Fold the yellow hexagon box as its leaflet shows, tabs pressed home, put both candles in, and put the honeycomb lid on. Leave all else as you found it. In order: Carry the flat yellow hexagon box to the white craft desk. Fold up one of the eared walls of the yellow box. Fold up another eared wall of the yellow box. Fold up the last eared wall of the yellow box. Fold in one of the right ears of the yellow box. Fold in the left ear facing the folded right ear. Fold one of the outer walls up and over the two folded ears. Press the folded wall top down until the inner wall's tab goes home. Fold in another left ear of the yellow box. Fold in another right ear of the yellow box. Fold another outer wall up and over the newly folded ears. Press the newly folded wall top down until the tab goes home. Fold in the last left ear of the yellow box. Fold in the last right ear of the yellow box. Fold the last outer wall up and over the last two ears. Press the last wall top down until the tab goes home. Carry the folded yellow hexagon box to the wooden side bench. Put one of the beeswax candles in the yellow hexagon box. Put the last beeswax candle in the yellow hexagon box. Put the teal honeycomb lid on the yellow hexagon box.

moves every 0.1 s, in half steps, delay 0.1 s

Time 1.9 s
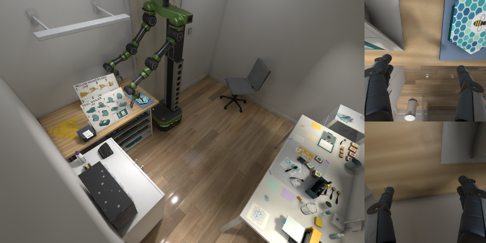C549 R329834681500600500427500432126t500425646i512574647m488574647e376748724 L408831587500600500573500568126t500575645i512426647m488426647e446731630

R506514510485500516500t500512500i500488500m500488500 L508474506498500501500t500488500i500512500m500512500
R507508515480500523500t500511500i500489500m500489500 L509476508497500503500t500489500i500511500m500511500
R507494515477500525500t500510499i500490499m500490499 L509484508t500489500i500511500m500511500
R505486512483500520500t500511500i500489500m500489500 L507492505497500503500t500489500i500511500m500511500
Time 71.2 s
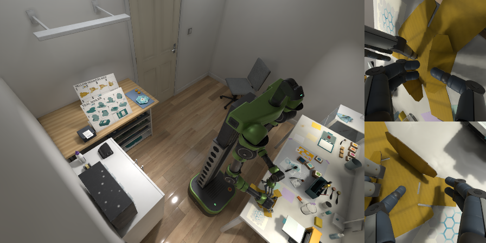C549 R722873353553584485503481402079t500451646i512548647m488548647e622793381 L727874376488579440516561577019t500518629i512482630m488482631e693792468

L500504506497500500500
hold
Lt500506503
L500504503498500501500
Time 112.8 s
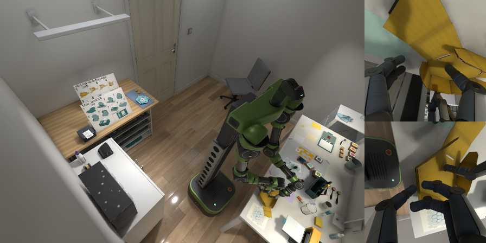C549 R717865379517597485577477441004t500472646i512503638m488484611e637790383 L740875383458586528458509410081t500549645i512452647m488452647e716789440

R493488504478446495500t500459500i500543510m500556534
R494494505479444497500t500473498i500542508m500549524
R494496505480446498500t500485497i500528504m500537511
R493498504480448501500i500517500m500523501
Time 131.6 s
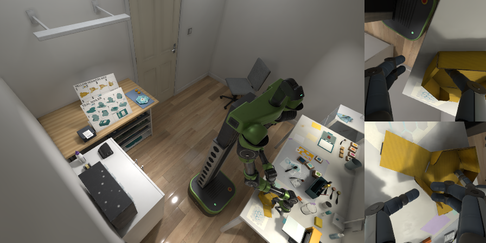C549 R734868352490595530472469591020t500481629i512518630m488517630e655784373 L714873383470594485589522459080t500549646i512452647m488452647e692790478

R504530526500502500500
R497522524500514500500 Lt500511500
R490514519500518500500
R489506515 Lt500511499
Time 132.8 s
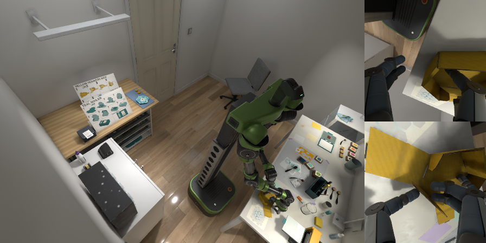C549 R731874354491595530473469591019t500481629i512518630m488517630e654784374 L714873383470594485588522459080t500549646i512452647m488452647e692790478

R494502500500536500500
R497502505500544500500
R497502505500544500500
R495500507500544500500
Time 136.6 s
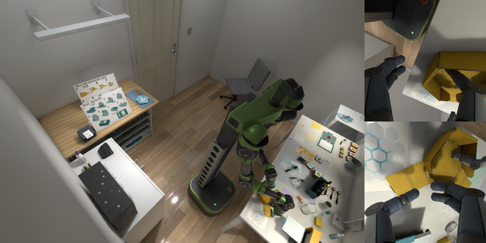C549 R724867346514593535537463585020t500480630i512518630m488517630e646787372 L714873383470594485589521459081t500550645i512452647m488452647e692790478

R480534440510472497500
R478546434512468495500
R482546452507476496500
R492538478
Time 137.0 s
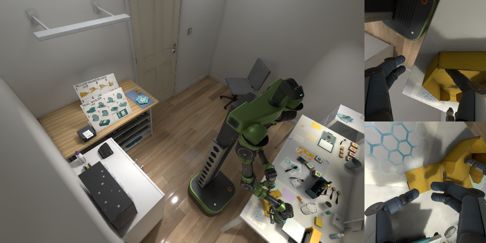C549 R721872336509590543521456587020t500480630i512518630m488517630e649785366 L714873383470594484589521459081t500550645i512452647m488452647e692790478

R499528498
R501520507
R502510511
R502504511 Lt500508500
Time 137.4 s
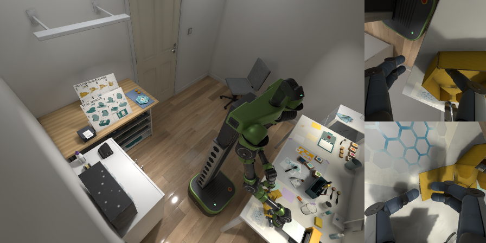C549 R720878333508589545516454588020t500481629i512518630m488517630e651783363 L714873383470594485589521459081t500549645i512452647m488452647e692790478

R500502513
R501500510
hold
R500496506
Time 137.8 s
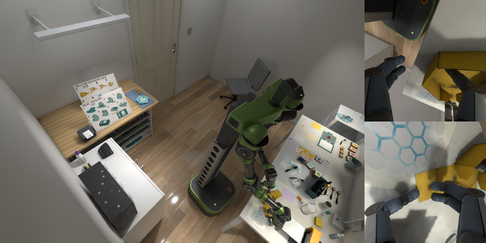C549 R720878335508589544516455588020t500481629i512518630m488517630e651784364 L714873383470594485589521459081t500549646i512452647m488452647e692790478

R500488506t500500501
R500480506
R501474510t500502500
R500472513 Lt500508500
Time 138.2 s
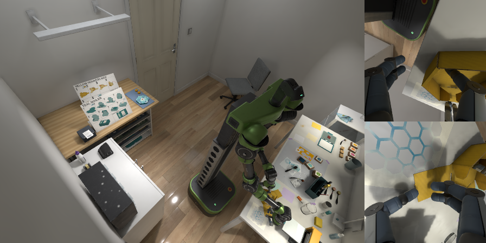C549 R720876335508589544516455588022t500479630i512518630m488517630e650784365 L714873383470594485589521459080t500549646i512452647m488452647e692790478

R503472519t500503499
R502474524t500504498
R503476529
R503480529t500504499
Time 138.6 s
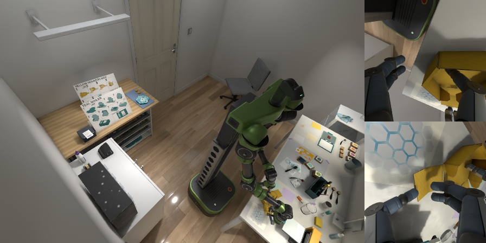C549 R721871337508589544516455588021t500479630i512518630m488517630e647786367 L714873383470594485589521459081t500549646i512452647m488452647e692790478

R502484517
R500488503t500501501
R496498483
R493510467t500499501
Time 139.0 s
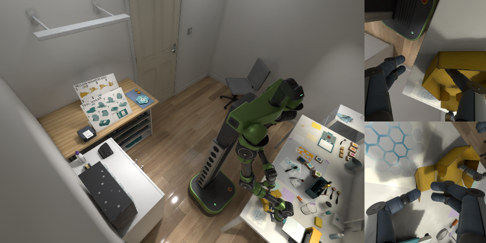C549 R721868340508589544516455588017t500483629i512518630m488517630e646786369 L714873383470594484589521459081t500549646i512452647m488452647e692790478

R493526461t500498500
R493538464t500498500 Lt500507500
R495544473
R496542483
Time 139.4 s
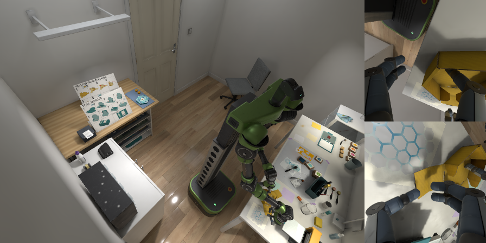C549 R720872334508589545516455588019t500482629i512518630m488517630e648785365 L714873383470594485589521459081t500549646i512452647m488452647e692790478

R499532498
R502518511
R503508521 Lt500507499
R505500525502500499500
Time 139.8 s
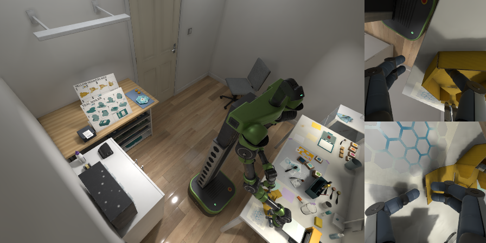C549 R720878333508589545516455588019t500481629i512518630m488517630e651783363 L714873383470594485589521459080t500549646i512452647m488452647e692790478

R502494524507500499500
R503490521514500498500
R502492514
hold
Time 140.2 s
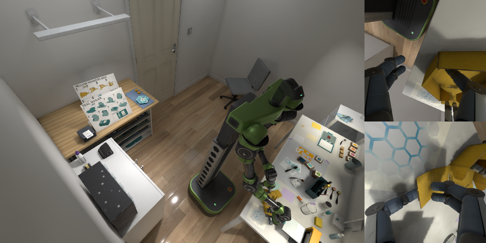C549 R721877337508587548516451586019t500481629i512518630m488517630e651784364 L714873383470594485589521459081t500549645i512452647m488452647e692790478

Lt500507500
R498498501502500499500
hold
hold
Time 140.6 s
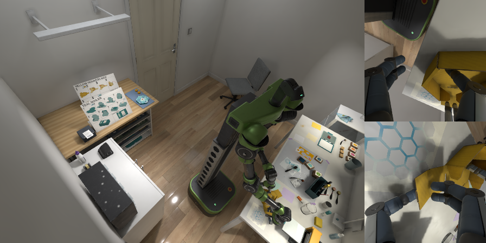C549 R721877338509586550516449584019t500481629i512518630m488517630e651784364 L714873383470594485589522459080t500549645i512452647m488452647e692790478

R500498500503500500500t500504500i500496500m500496500 Lt500507501
R501498502t500505500i500495500
R501496502503500500500m500495500
R500498503t500505500i500495500m500495500
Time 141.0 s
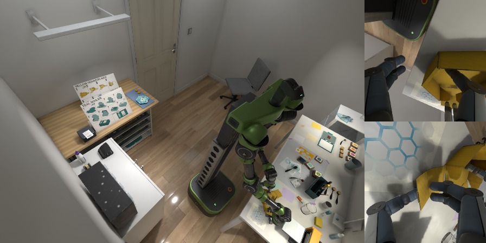C549 R721876338509585552515448584014t500484629i512515630m488515630e651783364 L714873383470594485589521459080t500549646i512452647m488452647e692790478

R500498503t500505500i500495500m500495500
R500498503t500505500i500495500m500495500
R500498503499500498500t500505500i500495500m500495500
R500498503497500500500t500505500i500495500m500495500
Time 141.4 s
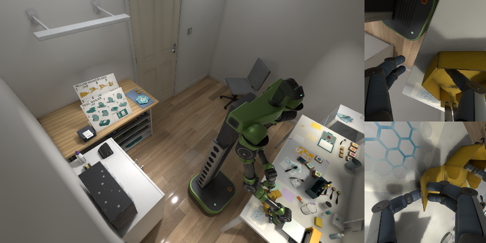C549 R721876339509585552515447583003t500489629i512510630m488510630e651783364 L714873383470594484589521459080t500549646i512452647m488452647e692790478

Rt500501500i500500499m500500499
Rt500502498i500499499m500499499
Rt500504496i500497498m500498498
Rt500505496i500496498m500496498 Lt500507499
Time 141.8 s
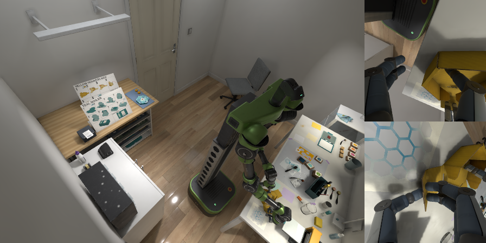C549 R721876339509586551515448584000t500491630i512508631m488508630e650784364 L714873383470594484589521459080t500549646i512452647m488452647e692790478

Rt500504497
R500500500497500500500i500496498m500496498
R500498506490500501500
R502496511481500503500
R502498517475500505500
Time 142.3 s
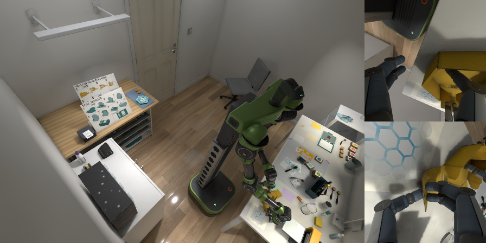C549 R721876339509586549516450585000t500492629i512508630m488508630e650784365 L714873383470594485589521459080t500549645i512452647m488452647e692790478

R503500519471500506500
R503502521470500505500
R503502521468500506500
R503506521471500506500
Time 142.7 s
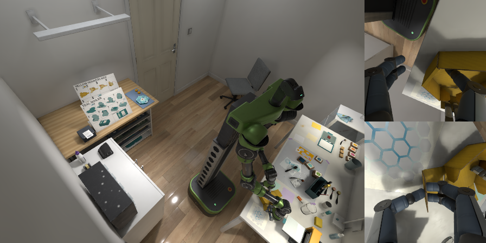C549 R722876342506594535517465592000t500493628i512507630m488507630e647786370 L714873383470594485589521459081t500549645i512452647m488452647e692790478

R503508519475500505500
R500498513
R499486508497500500500
R499472508504500499500
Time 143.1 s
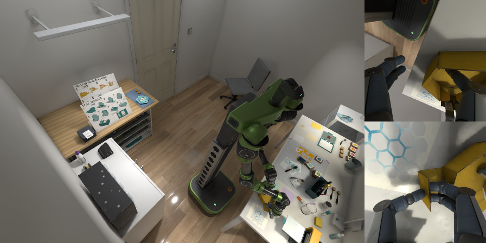C549 R722876344504598520518480596000t500492628i512508630m488508630e647787374 L714873383470594485589521459081t500549645i512452647m488452647e692790478

R500462513 Lt500506501
R503460521506500500500
R503464529
R505472533500498500500 Lt500507500
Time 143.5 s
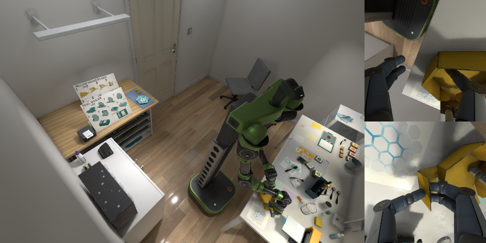C549 R722870346504598521518478596000t500492628i512508631m488508631e644788375 L714873383470594485589521459080t500549646i512452647m488452647e692790478

R505480533498498501500t500504500i500495497m500495497
R502490524
R500498516
hold
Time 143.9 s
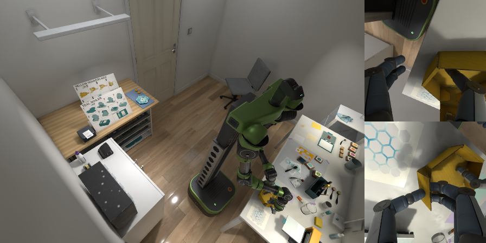C549 R723865350504598520518480596000t500492628i512508631m488508631e643788377 L714873383470594484589521459080t500549646i512452647m488452647e692790478

hold
hold
R501498510511500498500t500502500i500496497m500496497
R500490513520500496500t500501500i500499499m500499499
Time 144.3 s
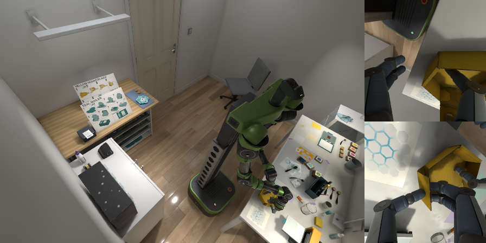C549 R723865351504598520518480596000t500492628i512508631m488508631e643789377 L714873383470594484589521459080t500549646i512452647m488452647e692790478

R498478501527500495500t500499500i500501500m500501500
R494468481530500495500t500498500i500502500m500502500
R491462455530500495500t500496500i500504500m500504500
R487466432532500494500t500496500i500505500m500505500
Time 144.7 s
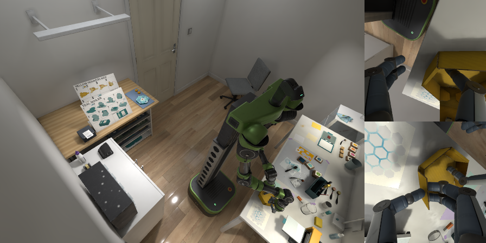C549 R723862352506594533517466593001t500491629i512509631m488509631e642789376 L714873383470594484589521459080t500549646i512452647m488452647e692791478

R485474415533500493500t500488501i500512500m500512500
R483480409532500494500t500487501i500512500m500512500 Lt500506499
R488488434522500495500
R493494467m500505500
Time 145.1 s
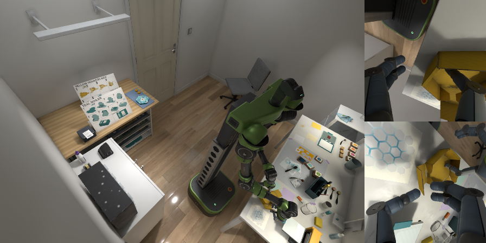C549 R721856339509585551516448584022t500480629i512519631m488519631e645787367 L714873383470594484589521459081t500549646i512452647m488452647e692790478

R496498493503500500500
hold
L497508503
hold
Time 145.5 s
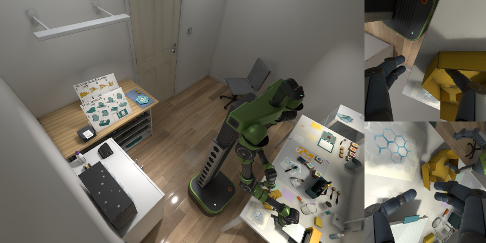C549 R720855335510583555515444581031t500475629i512524631m488524631e646786364 L714873383470594485589521459081t500549645i512452647m488452647e692790478

hold
R500500500t500508506i500492503m500492503 Lt500506501
Rm500490500
Rt500508505i500492503m500486494
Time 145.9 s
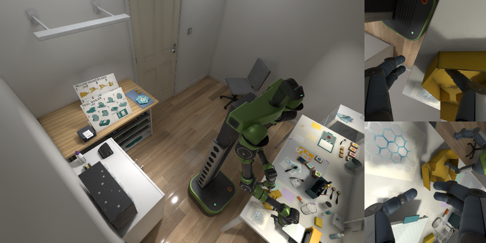C549 R720856335510583555515444581025t500479633i512521633m488521633e646786364 L714873383470594485589522459080t500549645i512452647m488452647e692791478

Rt500508505i500498504m500486492
Rt500504505i500501504m500487492
Rt500500506i500503504m500489495
Rt500494506i500504504m500490495 Lt500506500
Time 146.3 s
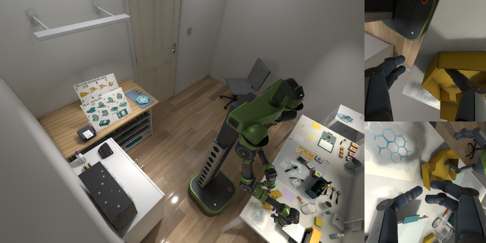C549 R720856335510583555515444581008t500486639i512518638m488504624e646786364 L714873383470594485589521459080t500549646i512452647m488452647e692790478

Rt500493505i500504504m500490495
Ri500505504m500490495
Ri500505504m500491495
Ri500505504m500491495
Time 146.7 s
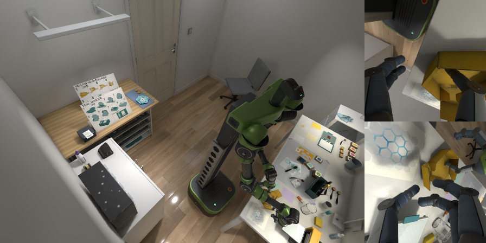C549 R720856335510583555515444581011t500479645i512523643m488493619e646786364 L714873383470594485589521459080t500549646i512452647m488452647e692790478

Ri500505503m500491494
Rm500491494
R499502498i500502501m500494495
R497516490507500499500
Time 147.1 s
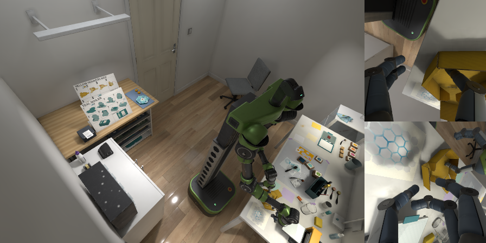C549 R720856335510583555515444581009t500479645i512529646m488482612e646786364 L714873383470594485589521459080t500549646i512452647m488452647e692790478

R496532480516500497500
R495546478520500496500
R497550487522500495500
R500548503520500496500
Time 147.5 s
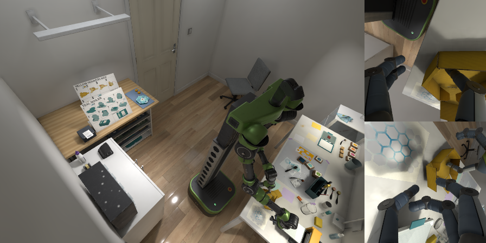C549 R720861332511577563514436576009t500479645i512529647m488480610e649783360 L714873383470594485589521459080t500549646i512452647m488452647e692790478

R504540520520500496500
R507530539517500496500
R507520552513500497500
R508510559
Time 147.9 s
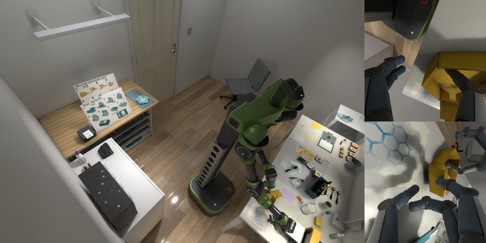C549 R721868336513569572512427567009t500479645i512529647m488480610e654780355 L714873383470594485589521459080t500549646i512452647m488452647e692790478

R510504560
R511498559
R508496556
R510494552489500502500
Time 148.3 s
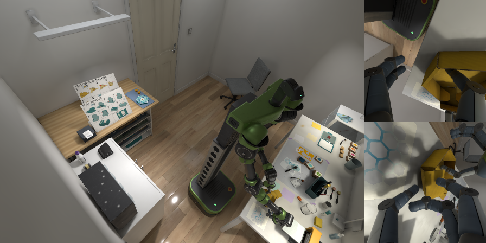C549 R722869346513567573512426566009t500479645i512529647m488480610e652782360 L714873383470594485589521459080t500549646i512452647m488452647e692790478

R508498546475500505500 Lt500506500
R506500537464500507500t500501500 Lt500506499
R502504527458500507500
R503506519457500508500t500501501
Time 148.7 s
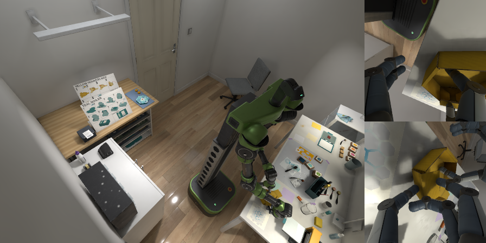C549 R724869354511578561514438577009t500479645i512529647m488480610e648786368 L714873383470594485589521459081t500549645i512452647m488452647e692790478

R502508514455500509500t500501501
R503508513455500509500 Lt500505500
R502508511458500507500
R501504507471500503500
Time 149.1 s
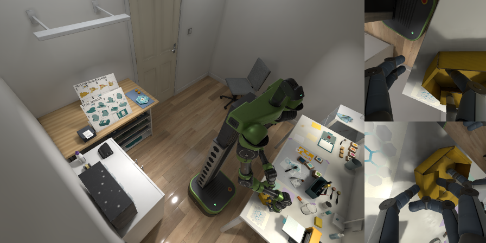C549 R724870356506592538517462591008t500480646i512530647m488480610e645788375 L714873383470594485589522459081t500549645i512452647m488452647e692791478

R500502503486500502500t500500499
Rt500499498 Lt500505501
Rt500499497
Rt500499499m500499500
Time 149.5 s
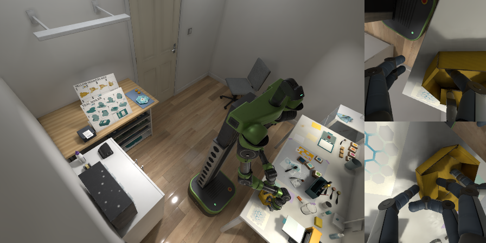C549 R724871356505596529517471594008t500479645i512530647m488480610e644788377 L714873383470594485588522459081t500549645i512452647m488452647e692791478

Rt500500501i500492500
Ri500486499
Ri500482495m500500501
Rt500501501i500482494
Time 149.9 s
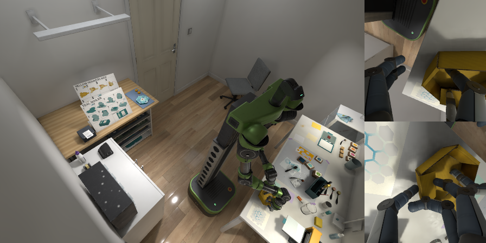C549 R724871356505596529517471594005t500479645i512522646m488479610e644788377 L714873383470594485589521459080t500549646i512452647m488452647e692790478

Rt500502501i500482493
Ri500483492
Rt500503500i500483492m500501500
Rt500503499i500484491
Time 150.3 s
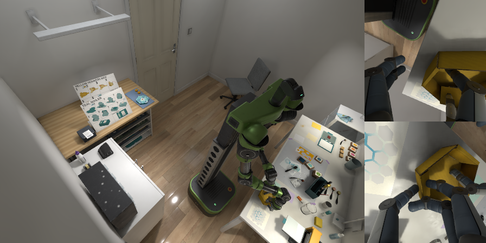C549 R724871356505596529517471594000t500479646i512507641m488479610e644788377 L714873383470594484589521459080t500549646i512452647m488452647e692790478

Rt500502498i500484491
R499500498t500502497
Lt500505500
hold
